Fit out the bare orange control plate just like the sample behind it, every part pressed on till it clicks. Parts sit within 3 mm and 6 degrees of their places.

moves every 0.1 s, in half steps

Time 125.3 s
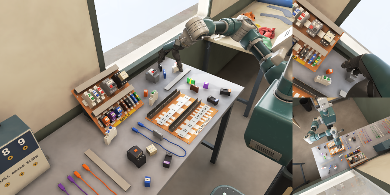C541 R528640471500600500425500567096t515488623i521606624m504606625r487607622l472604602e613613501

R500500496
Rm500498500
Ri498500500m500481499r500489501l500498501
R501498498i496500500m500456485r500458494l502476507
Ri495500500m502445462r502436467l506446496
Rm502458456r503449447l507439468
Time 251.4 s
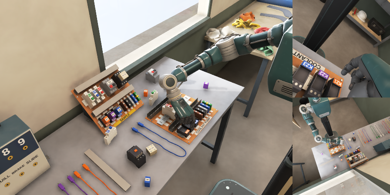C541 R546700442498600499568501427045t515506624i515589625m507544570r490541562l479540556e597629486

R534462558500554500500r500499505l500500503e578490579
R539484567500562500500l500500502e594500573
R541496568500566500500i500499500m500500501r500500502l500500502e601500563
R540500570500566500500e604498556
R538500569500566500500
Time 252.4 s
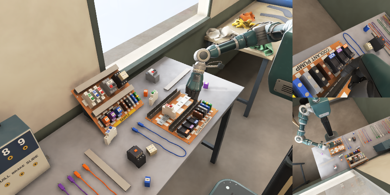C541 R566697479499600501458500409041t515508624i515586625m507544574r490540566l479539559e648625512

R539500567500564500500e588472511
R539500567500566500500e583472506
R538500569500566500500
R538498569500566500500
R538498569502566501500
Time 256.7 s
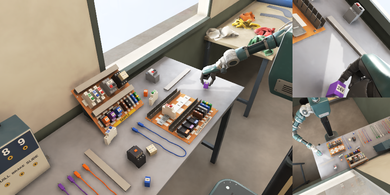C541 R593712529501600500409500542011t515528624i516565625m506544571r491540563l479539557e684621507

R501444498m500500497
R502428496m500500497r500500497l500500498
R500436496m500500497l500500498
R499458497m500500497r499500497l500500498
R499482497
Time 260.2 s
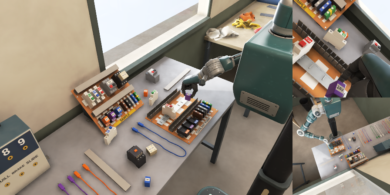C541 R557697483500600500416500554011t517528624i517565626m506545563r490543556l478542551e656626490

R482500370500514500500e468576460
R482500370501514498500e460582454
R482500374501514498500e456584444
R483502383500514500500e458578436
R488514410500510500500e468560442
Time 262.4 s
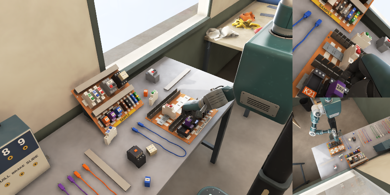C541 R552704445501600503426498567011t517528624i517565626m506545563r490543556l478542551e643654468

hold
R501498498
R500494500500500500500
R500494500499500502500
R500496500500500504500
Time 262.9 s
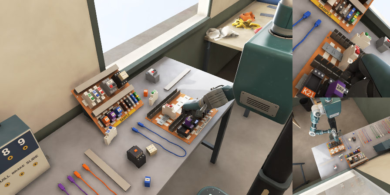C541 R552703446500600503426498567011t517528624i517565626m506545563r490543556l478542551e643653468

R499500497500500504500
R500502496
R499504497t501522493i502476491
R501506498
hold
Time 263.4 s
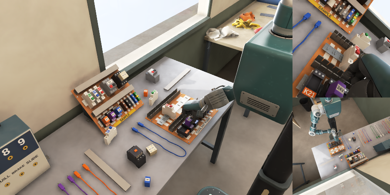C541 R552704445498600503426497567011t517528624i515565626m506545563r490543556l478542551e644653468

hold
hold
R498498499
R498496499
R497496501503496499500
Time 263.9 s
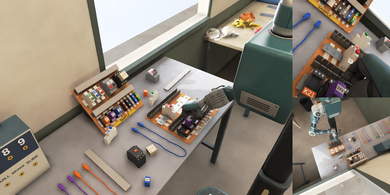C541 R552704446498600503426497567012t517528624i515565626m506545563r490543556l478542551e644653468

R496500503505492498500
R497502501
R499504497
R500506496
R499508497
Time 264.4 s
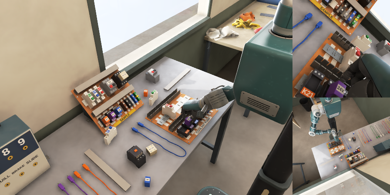C541 R552704446499600505423496564012t516528624i515564625m506545563r490543556l478542551e644653469

hold
Rt500523492
hold
hold
R501502498
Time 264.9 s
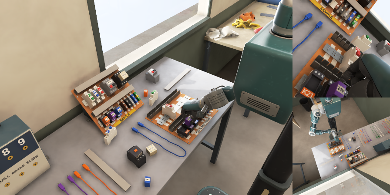C541 R552704446499600505424496564012t515527624i515564625m506545563r490543556l478542551e644653469

R501500498498498499500
R500498496494498495500
R498498495490500489500
R498500495491500491500
R499502497
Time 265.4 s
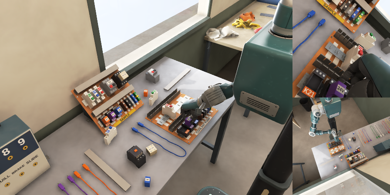C541 R552704446504600500423503564012t515527624i515564625m506545563r490543556l478542551e642653470

R502506496
R502508496
hold
hold
R502504496
R500500496501500498500
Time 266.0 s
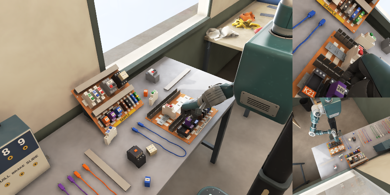C541 R552704446503600500423503564012t515527624i515564625m506545563r490543556l478542551e643653470

R501496494501504498500
R500494491501506498500
hold
R500500496500502500500
R501504498
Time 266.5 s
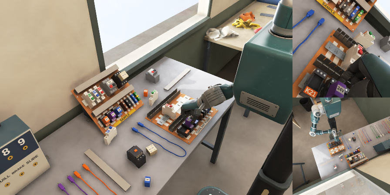C541 R552703445504600500425504566012t515527624i515564625m506545563r490543556l478542551e642654468

R501506498
Re499496506
hold
hold
R500506500504502506500
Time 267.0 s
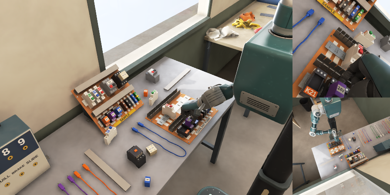C541 R552704445504600500425503566012t514527624i515564625m506545563r490543556l478542551e641654469

R502512501508506511500
R504516502507504508500
R502522501
R504526502
R504528502
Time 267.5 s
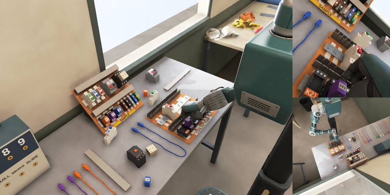C541 R552705445499600503426497568010t514531622i514568626m506545563r490543556l478542551e643654468

hold
hold
R504520500501502498500
hold
Rt504523492i506469488
R504524500t504530488i507462483
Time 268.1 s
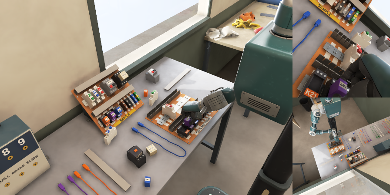C541 R552706445498600503427496568010t514531622i514568626m506545563r490543556l478542551e644654467

R504526500501502498500t505531487i508461482
R506530501
R506536501t505531487
R506540501
R497500501500500500500
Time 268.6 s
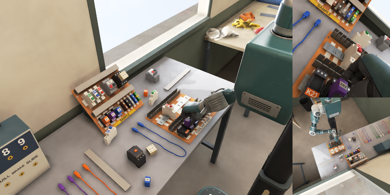C541 R552706445497600504427495569009t514532622i515568626m506545563r490543556l478542551e644654467

R499498502499500497500
hold
Rt505534486i507464483
hold
hold
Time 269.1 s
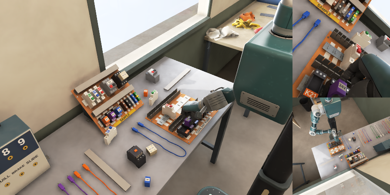C541 R552706445498600503427497569010t515530623i515566626m506545563r490543556l478542551e644654467

R503498499501500498500t504532487i506465485
R503490499t504529489i506468487
R501486498t503527490i505470488
R501484498t503526490i505472489
Rt503525491i505474490
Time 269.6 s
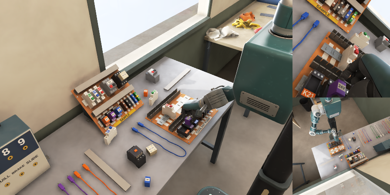C541 R552703446499600503427497569010t514530624i522566626m506545563r490543556l478542551e644654467

R499496497t502524491i502474490
Rt506523492
Ri500476491
R499500497502502501500i504477492
R500502496503506504500t504524492
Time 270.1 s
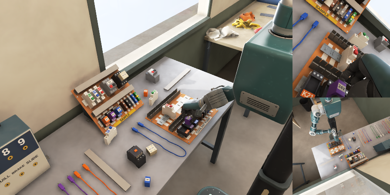C541 R552703446498600504428496569011t515528624i516565626m506545563r490543556l478542551e644654467

R503504495506510507500i502478492
R503504495506514510500
R501504494508514511500i503478493
R501504494508514511500
R501504494507512508500
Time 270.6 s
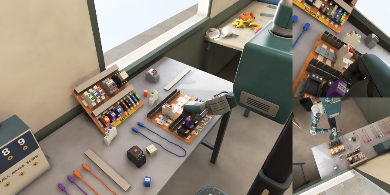C541 R552704445491599511437486577011t517529624i515566626m506545563r490543556l478542551e645657461

R500504496505508504500
R499506497t501524491i504477492
R500506500
R500506500
R500506500t501523492
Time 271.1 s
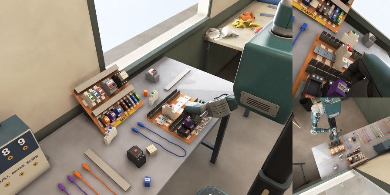C541 R552705445490599512439484578011t517529624i515566626m506545563r490543556l478542551e645658459

R500506500500500500500
hold
hold
R500502500
R500498500e499496511
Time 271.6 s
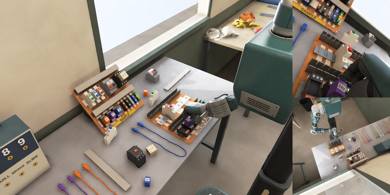C541 R552704445489599512439484578011t516529624i515566626m506545563r490543556l478542551e645658459

R500498500499492497500
R500498500499484497500t500523492
R502498501499480497500
R502498501499478497500
R502498501497478496500
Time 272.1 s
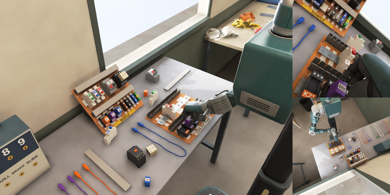C541 R552704445490599510428486568011t515529624i515566626m506545563r490543556l478542551e647654465

R502498501497480496500
R500500500498488499500
R499502497
R500506496
R501506498
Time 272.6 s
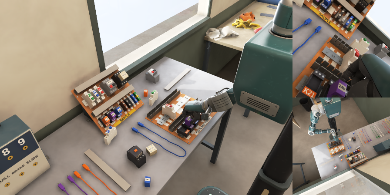C541 R552704446490599508423487563011t515529624i515566626m506545563r490543556l478542551e648652469

R501506498
hold
hold
R501502498
R501498498
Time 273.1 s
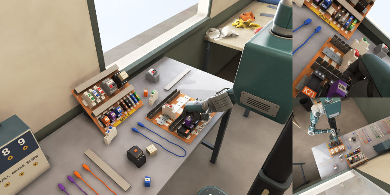C541 R552704446490599508423487563011t515529624i515566626m506545563r490543556l478542551e648652468

R500496496499504497500
R500494491498508495500
R500496491
R498500495499504497500
R500506500
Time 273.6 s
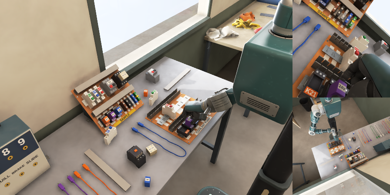C541 R552704445493600507426490566011t515529624i515566626m506545563r490543556l478542551e647653467

R500506500
R501504498
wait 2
R499498497
R499494497
R499494497503498504500
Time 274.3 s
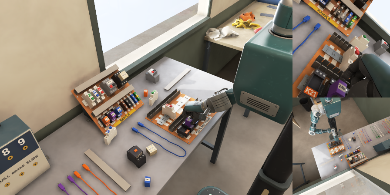C541 R552704445493600507426490566011t515529624i515566626m506545563r490543556l478542551e646653467

R499498497506498507500
Rt501524491i503478493
R501502498
R501504498
R499506497e497498505
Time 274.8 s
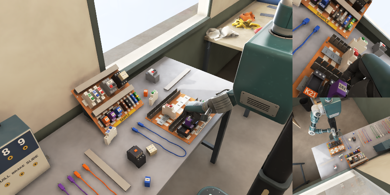C541 R552704445490599509425487565011t513530624i515567626m506545563r490543556l478542551e647653466

R499504497
hold
hold
R499498497
R501496498502502501500
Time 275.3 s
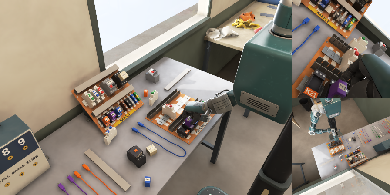C541 R552705445490599509425487565010t513530623i515567626m506545563r490543556l478542551e647653467

R500494496503506504500t504524491
R501496494501510507500
hold
R501504498
R498506499502500501500
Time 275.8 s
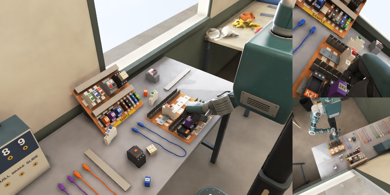C541 R552704444487599510429484569010t513530624i515567626m506545563r490543556l478542551e648654465

R499506497
R499504497
hold
hold
R501506498
R503512499499500497500
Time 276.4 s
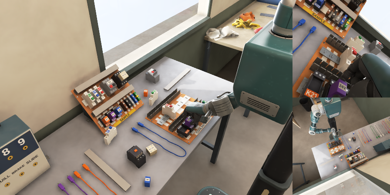C541 R552705444487599511429483569010t514530623i515567626m506545563r490543556l478542551e648654465

R503516499
R503518499
R504522497
R504522497
Rt504522492i505474492
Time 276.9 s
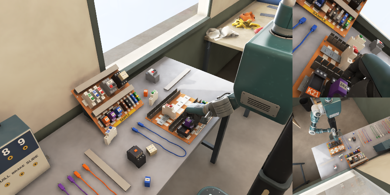C541 R553707444487599511429483569009t514532623i514569626m506545563r490543556l478542551e648654464

R503516499t503519494i505472490
hold
hold
R501510498i503474491
R503504499
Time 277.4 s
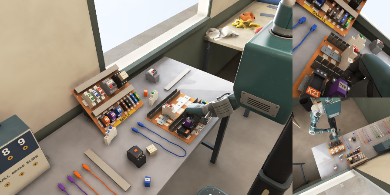C541 R553707444487599511429483569010t514531623i515568626m506545563r490543556l478542551e648654464

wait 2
R504504497t502516495i503481494
Rt501506499i501493499
Rt500499500i500501500
R504502497t500499500i500501500
R503500499t500498500i500501500
R501496498t500497500i500501500
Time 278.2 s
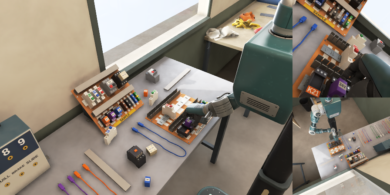C541 R553707444488599510429484569013t514529624i514571626m506545563r490543556l478542551e648654464

R501486498t500494500i500503499m500500502r500499501l500499501
R497470501499502502500t500494500m500499506r500499502
R486440515497506501500r500498506l501498505e487494518
R472414535495514502500t501497501i501500500m500500506r500499504l501499504e473496525
R450414563492524503500m500500506r500497504l501499506e455500525
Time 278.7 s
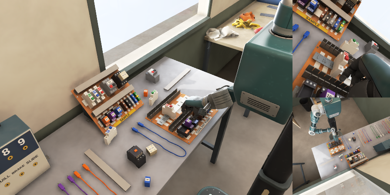C541 R550695448487599509433485573021t514522624i515573625m506544569r490541560l479540555e646653467

R435430586489532504500r500499505e441504523
R424460599488536506500i500499500m500500503l500499504e434508517
R424484603488538507500r500501503l500500502e435508511
R424498603489538508500m500500501l500500501e432508508
R424498603489538508500r500500501e429504506
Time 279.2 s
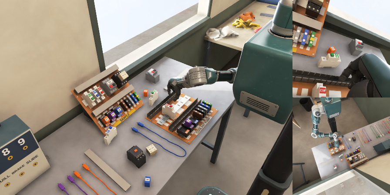C541 R531686474484599503460491591022t515521625i515573625m506544574r490540566l479539560e628655471

R425500602490540511500e425502504
R425500602492540512500
R425504602492538512500
R426512600494538513500
R431540593496536514500e420488495
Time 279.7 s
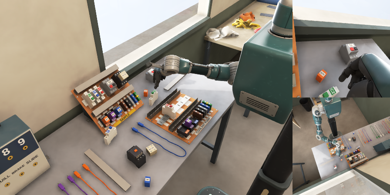C541 R511687501475597501494498600022t515521625i515572625m506543574r490540566l479539560e607655471

R442568581497532512500e428488492
R460582556498522508500
R476578533500514504500
R491554514
R499528502
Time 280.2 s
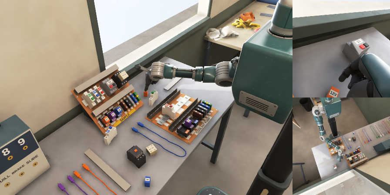C541 R501705515470595503513501599022t515521625i515572625m506543574r490540566l479539560e594653468

R502512496502500501500
hold
hold
hold
R499502497
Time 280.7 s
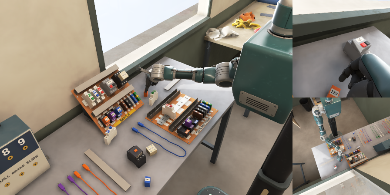C541 R501706515470595504513500599022t515521625i515572625m506543574r490540566l479539560e594653467

R499506497502502501500
R498514495
R498520495502504501500
R498522495
R499520497
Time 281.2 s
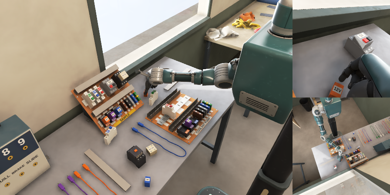C541 R501711514469595505515499599022t515521625i515572625m506543574r490540566l479539560e592654466

R501512498
R501506498
hold
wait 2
Rt500505500i500496500
R499500497
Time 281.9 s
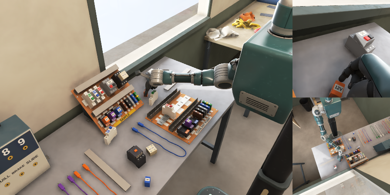C541 R501713514469595505515499599020t515522625i515572625m506543574r490540566l479539560e592654465

Rt500505500i500495500
Rt500505500i500495500
Rt500505500
Rt500501500i500499500
Rt501508498i501491498m500500499r500500499l500500499
R501498498t501517495i502483495m500500497r500500497l501500497
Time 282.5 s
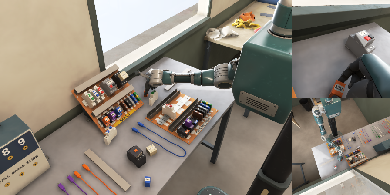C541 R500713514469595505515499599012t515528625i515567626m506543574r490540566l478539559e592654465

R501486498t502523492i503477492
R502466496m500500497r500500497
R502436496t502523492i504477492m500500497r500500497l501500497e509492518
R504412491m500500497e514490522
R514396471500490500500t502522493m500500497r500500497
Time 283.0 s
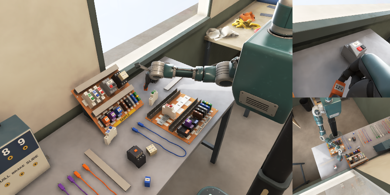C541 R501698513469595505514499599010t515529624i516566625m507544569r490540561l479539555e594653468

R529398448501480498500m500500497r500500497l500500498
R547418420501470498500
R559442400500462500500m500500497r500501498l500501498e584512509
R564470389500458500500e592512506
R565490387498456499500e592508502
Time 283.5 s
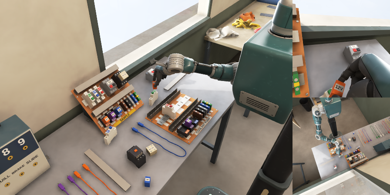C541 R515682491469595496484499599010t515529624i516566625m507544565r491540558l479540552e613656471

R564502384498456499500m500501498r499501499l500501499e588504496
R564504384498456499500e586496497
R564504384498456499500e582492499
R563502386500456500500r500501499l500501499e576488499
R563506386500456500500e572486499
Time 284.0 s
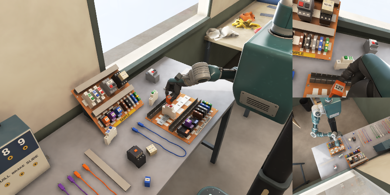C541 R531682461473595484447499585011t515529624i516566625m507545563r490541557l478542551e634655470

R562514388498456499500e568482497
R558542397498460499500r500502499e564484491
R550570409500466500500e559486484
R535582435500474500500
R522576459498484499500
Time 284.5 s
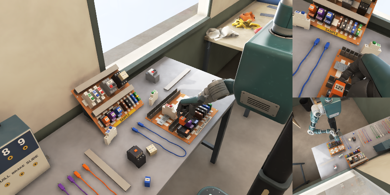C541 R544697439479595477424500566011t515529624i516566625m507545563r490543556l478542551e649652466

R509554482
R503528493500498500500
R499510497
hold
hold
hold
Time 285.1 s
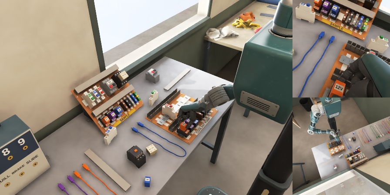C541 R545703437480595476423500564011t515529624i516566625m507545563r490543556l478542551e651653464

R502502501500504500500
R503504504
R504504502502504501500
R500504500
R499506497
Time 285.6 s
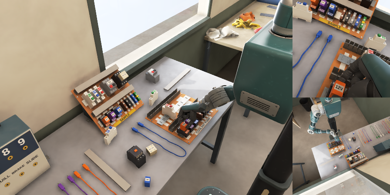C541 R546704438479595477425499566011t515529624i516566625m507545563r490543556l478542551e652653463

R499506497
hold
hold
R499502497
R499498497
R499496497499500497500t503523492
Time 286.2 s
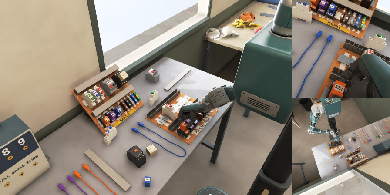C541 R546704438479595477425499566011t515529624i516566625m507545563r490543556l478542551e652653463

R500494496497500496500
R500496496
R499500497
R501506498
R501506498
